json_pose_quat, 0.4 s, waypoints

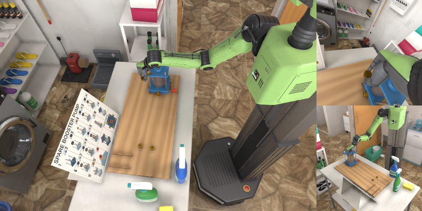R 528 -384 226, 7 13 -99, 41 -91 -9, 12, tips 15 27 124, 15 65 125, 7 45 63, -10 42 56. Base. Camera 532 426 1169, -5 -54 -84, -98 19 -7
{"arm": {"position": [0.528, -0.384, 0.226], "rotation": [0.055, -0.976, -0.205, -0.047], "gripper": 0.012, "thumb": [0.015, 0.027, 0.124], "index": [0.015, 0.065, 0.125], "middle": [0.007, 0.045, 0.063], "ring": [-0.010, 0.042, 0.056]}, "base": [0.000, 0.000, 0.000]}

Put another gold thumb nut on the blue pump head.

{"arm": {"position": [0.492, -0.471, 0.257], "rotation": [0.018, -0.997, 0.039, -0.069], "gripper": 0.000, "thumb": [0.015, 0.037, 0.121], "index": [0.016, 0.054, 0.122], "middle": [0.006, 0.045, 0.063]}}
